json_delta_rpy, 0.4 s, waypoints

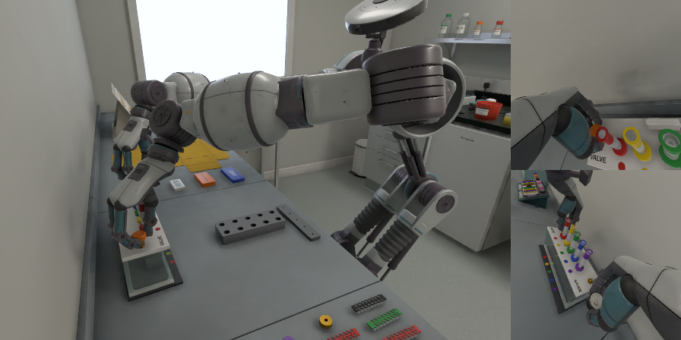R 923 126 158, 0 1 -100, 56 83 0, 31, tips 21 31 153, 34 82 155, 8 83 154. L 863 434 149, 1 1 -100, -64 -77 -1, 20, tips 21 -37 153, 33 -79 154, 9 -77 155. Base. Camera 704 1020 544, -15 -90 -40, -99 16 1

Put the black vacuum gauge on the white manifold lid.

{"right": {"position": {"x": 16.6, "y": 50.0, "z": 41.9}, "rotation": {"roll": 0.2, "pitch": -0.2, "yaw": 22.3}, "grip": 0.13, "thumb": {"thumb_x": 1.9, "thumb_y": 18.8, "thumb_z": -4.8}, "index": {"index_x": -1.3, "index_y": -10.0, "index_z": -2.6}, "middle": {"middle_x": -0.4, "middle_y": -7.6, "middle_z": -2.7}}, "left": {"position": {"x": 0.0, "y": 0.0, "z": -1.2}, "rotation": {"roll": -0.1, "pitch": 0.1, "yaw": -0.1}, "grip": 0.05, "thumb": {"thumb_x": 1.1, "thumb_y": -16.7, "thumb_z": -5.0}, "index": {"index_x": -1.0, "index_y": 8.6, "index_z": -3.1}, "middle": {"middle_x": -0.5, "middle_y": 7.7, "middle_z": -2.8}}}
